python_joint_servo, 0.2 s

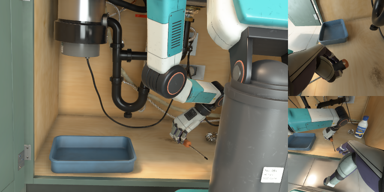R joints -35 19 -11 137 -164 37 -143, 238 -75 227, -10 61 -79, 96 -15 -24, 93, tips 15 -10 122, 21 103 119, 4 105 123, -13 105 119, -28 102 98. L joints 41 -2 -54 69 164 101 -7, 508 29 94, 44 0 -90, 36 -92 17, 26, tips 15 -25 122, 20 -65 123, 4 -67 123, -12 -66 120, -28 -62 108. Torso joints 25. Camera -566 323 530, 96 -13 -26, -11 -99 9
right.servo_j([-0.611, 0.330, -0.200, 2.391, -2.863, 0.639, -2.496])
right.gripper.move(0.093)
right.move_thumb(0.015, -0.010, 0.122)
right.move_index(0.021, 0.103, 0.119)
right.move_middle(0.004, 0.105, 0.123)
right.move_ring(-0.013, 0.105, 0.119)
right.move_little(-0.028, 0.102, 0.098)
left.servo_j([0.711, -0.030, -0.940, 1.209, 2.854, 1.763, -0.131])
left.gripper.move(0.026)
left.move_thumb(0.015, -0.025, 0.122)
left.move_index(0.020, -0.065, 0.123)
left.move_middle(0.004, -0.067, 0.123)
left.move_ring(-0.012, -0.066, 0.120)
left.move_little(-0.028, -0.062, 0.108)
torso.move(0.025)

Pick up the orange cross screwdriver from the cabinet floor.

right.servo_j([-0.611, 0.330, -0.201, 2.392, -2.863, 0.640, -2.496])
left.servo_j([0.694, -0.047, -0.879, 1.203, 2.859, 1.815, -0.036])
left.gripper.move(0.011)
left.move_thumb(0.015, -0.041, 0.117)
left.move_index(0.020, -0.055, 0.121)
left.move_middle(0.005, -0.060, 0.121)
left.move_ring(-0.012, -0.063, 0.119)
